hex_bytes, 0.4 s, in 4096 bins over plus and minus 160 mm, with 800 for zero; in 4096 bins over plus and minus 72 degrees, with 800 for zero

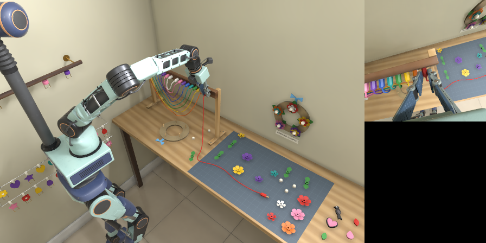R 63 772 1134, 26 93 27, 72 1 -70, 17. Base. Camera 1123, -5 65 76, 100 7 0

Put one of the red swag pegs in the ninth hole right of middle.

79F8026CC7F77FE80CCA4804800800
